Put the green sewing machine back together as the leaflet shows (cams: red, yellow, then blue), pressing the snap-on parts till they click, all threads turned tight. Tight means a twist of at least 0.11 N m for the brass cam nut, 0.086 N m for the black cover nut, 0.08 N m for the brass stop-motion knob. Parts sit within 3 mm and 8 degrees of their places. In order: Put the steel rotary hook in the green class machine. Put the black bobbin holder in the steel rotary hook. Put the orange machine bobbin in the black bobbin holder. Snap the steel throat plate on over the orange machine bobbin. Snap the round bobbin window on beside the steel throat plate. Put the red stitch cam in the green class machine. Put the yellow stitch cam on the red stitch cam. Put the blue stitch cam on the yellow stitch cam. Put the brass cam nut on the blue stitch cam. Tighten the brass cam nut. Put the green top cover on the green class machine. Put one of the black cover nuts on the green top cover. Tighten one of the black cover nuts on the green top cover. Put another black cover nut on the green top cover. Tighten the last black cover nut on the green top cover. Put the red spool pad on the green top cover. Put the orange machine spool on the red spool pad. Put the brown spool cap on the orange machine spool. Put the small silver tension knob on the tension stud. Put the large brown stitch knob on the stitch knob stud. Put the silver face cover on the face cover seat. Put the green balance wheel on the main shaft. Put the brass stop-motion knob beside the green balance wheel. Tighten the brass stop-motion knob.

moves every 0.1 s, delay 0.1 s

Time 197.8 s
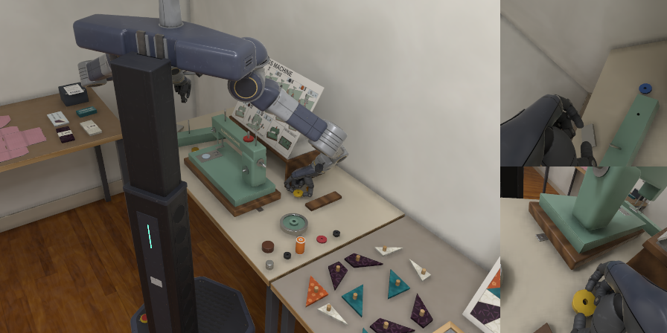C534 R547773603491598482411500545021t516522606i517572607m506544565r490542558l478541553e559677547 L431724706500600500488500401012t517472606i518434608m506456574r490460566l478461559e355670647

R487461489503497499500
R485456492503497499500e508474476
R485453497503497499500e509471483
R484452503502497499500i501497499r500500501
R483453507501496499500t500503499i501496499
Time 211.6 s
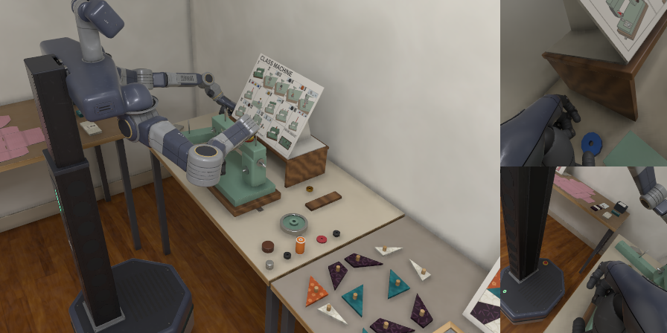C534 R467733582486598485427500568029t516516607i516578608m506543574r490540566l479539559e469673503 L478767732501598479400500496030t516484607i516422608m506456574r490460566l478461559e384701708

hold
L499504499
L499509499
L499515499
L499518499
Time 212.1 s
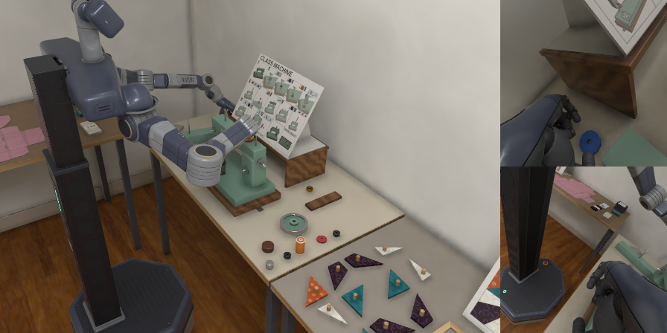C534 R467733582486598485427500568029t516516607i516578608m506543574r490540566l479539559e469673503 L477770732501598479400500496030t516484607i516422608m506456574r490460566l478461559e385702707

L499518499
L499514500
L499509500
L499505499
hold
